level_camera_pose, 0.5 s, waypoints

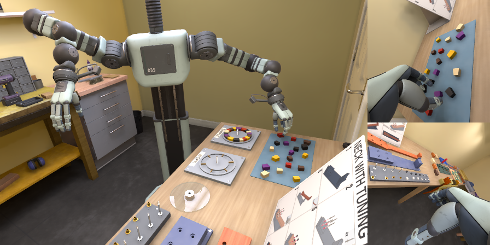R -355 253 603, 0 100 0, 1 0 -100, 81, tips 13 -10 103, 18 89 104, 3 90 105, -11 90 102. L 355 463 805, 0 100 -1, -37 1 93, 17, tips 12 -19 105, 13 -60 105, 5 -36 63, -9 -34 56. Base. Camera 526, -4 43 90, 100 9 0
R411563401500600500501500400081t500500500i500500500m500500500r500500500 L589616451500600499463501593017t500500500i500500500m500500500r500500500 B500500500

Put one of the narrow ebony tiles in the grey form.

L587628451500600499463501593017m500501500r501500500
